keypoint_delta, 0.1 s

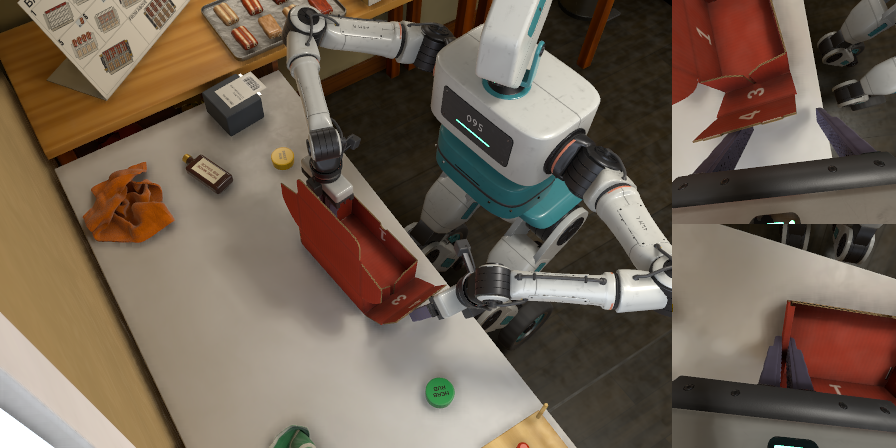R -61 1339 901, 0 100 1, 61 1 -79, 8. L 170 1328 661, -28 91 31, 86 10 50, 104. Base. Camera 1388, -3 84 55, 100 3 0

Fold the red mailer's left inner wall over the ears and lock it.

R500501500505499494496499507 L493488527484509489488491487 B500500500
